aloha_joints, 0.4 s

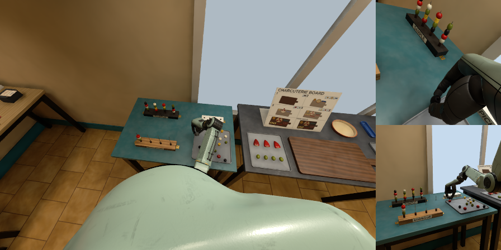R joints 40 14 85 31 -78 -44, 561 -247 81, -1 14 -99, 99 10 0, 3, tips 19 40 148, 21 73 150, 8 52 84, -13 49 74. Torso joints 779. Base. Camera 97 -25 927, 53 -19 -83, -34 -94 0
[0.704, 0.245, 1.486, 0.549, -1.362, -0.776, 0.03, 0.019, 0.040, 0.148, 0.021, 0.073, 0.150, 0.008, 0.052, 0.084, -0.013, 0.049, 0.074, 0.779, 0.000, 0.000, 0.000]

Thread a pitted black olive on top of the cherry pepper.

[0.515, 0.176, 1.708, 0.461, -1.408, -0.537, 0.00, 0.020, 0.053, 0.145, 0.023, 0.061, 0.146, 0.008, 0.052, 0.079, -0.013, 0.050, 0.070, 0.779, 0.000, 0.000, 0.000]
